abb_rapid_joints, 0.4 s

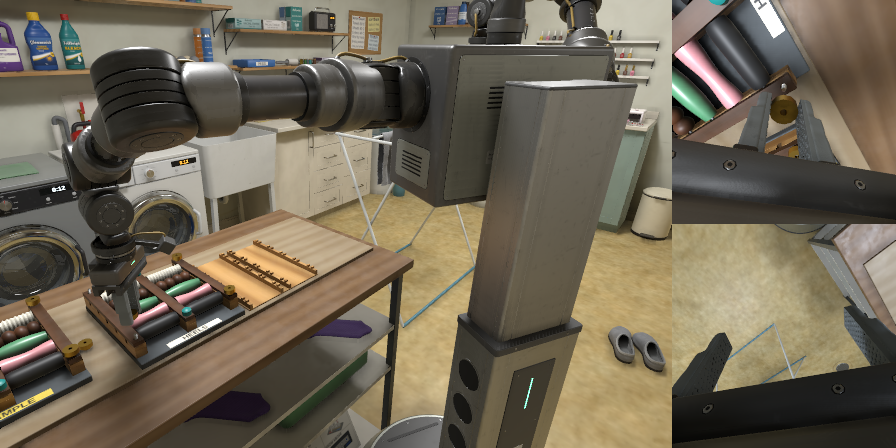R joints 135 33 -91 137 -76 43 -160, 339 -187 453, 0 0 -100, 0 100 0, 110. L joints 78 115 -108 97 -61 2 143, 120 713 120, 0 0 -100, -95 33 0, 25. Torso joints 834. Base. Camera -610 589 582, 85 -34 -40, -36 -93 1
T_ROB_R: MoveAbsJ [135.4,32.7,-90.6,136.8,-75.7,43.1,-160.4], vmax, fine, tool0;
T_ROB_R: g_MoveTo 110.0;
T_ROB_L: MoveAbsJ [78.1,115.0,-107.8,97.3,-61.1,1.6,142.9], vmax, fine, tool0;
T_ROB_L: g_MoveTo 25.0;
Set_torso [834.2];
Set_base [0.0,0.0,0.0];

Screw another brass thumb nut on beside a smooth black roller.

T_ROB_R: MoveAbsJ [135.3,32.6,-90.6,136.8,-75.6,43.0,-160.3], vmax, fine, tool0;
T_ROB_L: MoveAbsJ [80.8,113.8,-112.5,95.8,-58.9,0.8,142.2], vmax, fine, tool0;
T_ROB_L: g_MoveTo 0.0;
Set_base [-0.1,0.0,0.0];
